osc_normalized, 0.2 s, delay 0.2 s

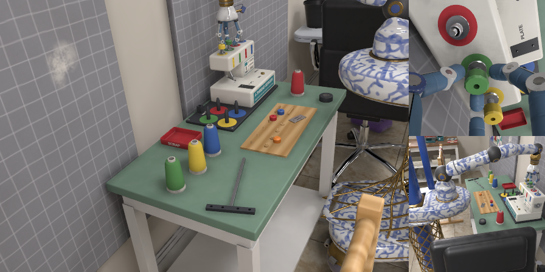R 699 45 996, 0 1 -100, -63 78 0, 32, tips 0 -24 146, 21 12 146, -21 12 147. Base. Camera -97 1457 1470, 49 -71 -50, -85 -52 -10

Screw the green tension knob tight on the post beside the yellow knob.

[0.001, 0.000, -0.002, 0.000, 0.000, -0.041, 0.69, 0.000, 0.033, 0.000, -0.024, -0.009, -0.002, 0.033, -0.020, -0.001, 0.000, 0.000, 0.000]
